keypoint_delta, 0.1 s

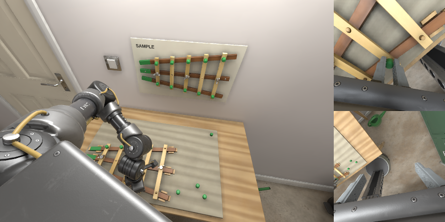R 519 241 65, 0 100 0, 84 0 -54, 110. L -124 731 222, 0 100 0, 30 0 -95, 16. Base. Head 33 47. Camera 780, 0 73 69, 100 0 0

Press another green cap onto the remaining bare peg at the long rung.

R500500499500500500500500500 L500498499495500516505500486 B500500500
